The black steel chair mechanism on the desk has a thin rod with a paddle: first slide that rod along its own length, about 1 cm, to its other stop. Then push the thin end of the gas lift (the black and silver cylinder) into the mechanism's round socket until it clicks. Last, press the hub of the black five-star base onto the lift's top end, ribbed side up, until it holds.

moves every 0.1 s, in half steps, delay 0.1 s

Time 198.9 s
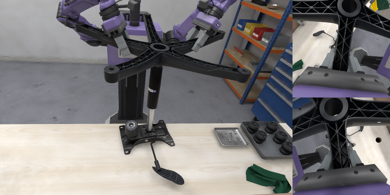C538 R488568411544590495487501401045e414553472 L549564423455586478454498589041e585538516

hold
R496508502496498496500 L496502502496500494500
R496522502496498494500 L496512502494500492500
R496532504 L496522504
R496534504 L496528504496500494500
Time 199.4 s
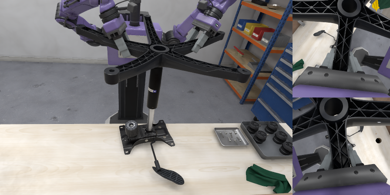C538 R489570411546589494488500401045e412554472 L549566423456587477454500589041e585538517

R496534504 L496530502
R498536504 L498534502
R498542504498498500500 L498540502
R498548504 L498548502
R498552504 L498552502
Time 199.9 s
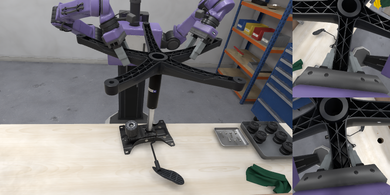C538 R488579411546588494488500401045e407558470 L549574423457587477454501589041e587538518

R496552504 L498552502
R498546504 L498544502e514508502
R498536504 L498536502
R498528504 L498526502
R498524504 L498522502
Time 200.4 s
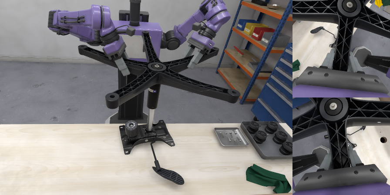C538 R488589411546588494488500401045e403562469 L549584423457587477454501589041e590540519

R498522502500498500500 L498520502498500498500
R500522500502498500500 L496518498500500498500
R502524496 L498518496502500498500
R502528494504498502500 L498522494504500500500
R504536492 L498528492
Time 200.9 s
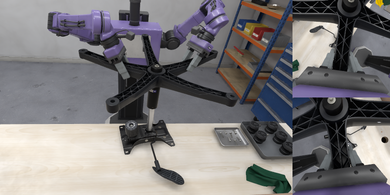C538 R488592411547588494488500401045e402564468 L549587424457587477454501589041e590540518

R504542490 L498534490
R506544490 L498534488
R504544490506498504500
L498534488
hold
hold
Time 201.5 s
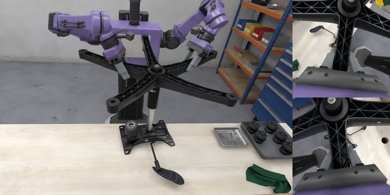C538 R489593411548588494488500401045e403565468 L549588424457587476454501589041e590540517

R504534492 L500522492
R502524494504498504500 L500514494502500500500
R502516496502498504500 L500504498500500498500
R500506498 L500496500498502498500
R500498500500500504500
R498492502 L502494500
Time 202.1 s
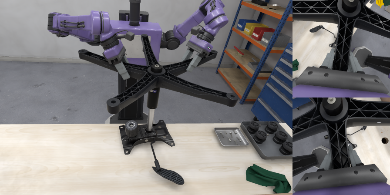C538 R489593410548588494489500401045e402564468 L548588424458587476453501588041e590540518

R498490502498500502500
hold
hold
hold
R500498502498500500535 L500498502498500498535
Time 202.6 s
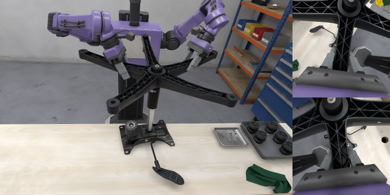C538 R489593410546588494488500401045e402564468 L549588423457587477454501589041e590540519

R500498500500500500500 L500496502500500500500
R494496500 L506488504
R486480496 L510474504
R480454498 L518452506e502500510
R474434503 L522434514e500498512
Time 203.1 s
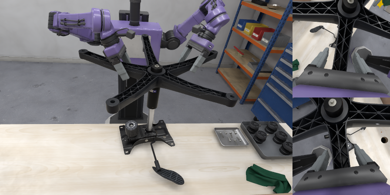C538 R488590410547588494488500401080e403563468 L549585424457587477454501589076e590540519

R472424507 L524424518e498496510
R472426507 L524426516e494494508
R478440502 L520440512
R482454500 L514456506
R490474500 L508474504
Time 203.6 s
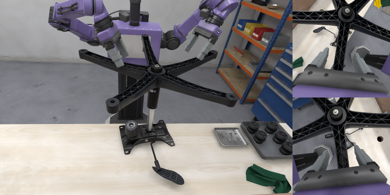C538 R483576411547588494488500401080e404558472 L554571426457587477454501589076e589539521

hold
hold
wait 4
L498500500
hold
hold
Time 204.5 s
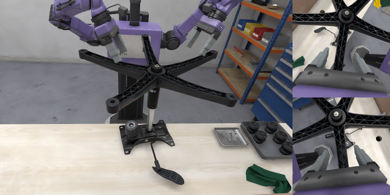C538 R482573411546588494488500401080e404556472 L555568427457587477454501589076e589538521

hold
hold
hold
hold
hold
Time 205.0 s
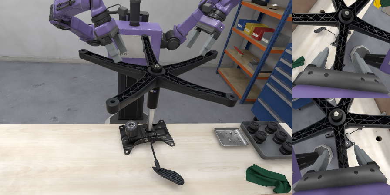C538 R482573411546588494488500401080e404556472 L555568427457587477454501589076e589538521

hold
hold
hold
hold
hold
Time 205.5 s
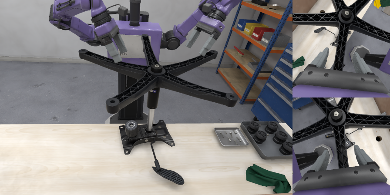C538 R482573411546588494488500401080e404556472 L555568427457587477454501589076e589538521

done
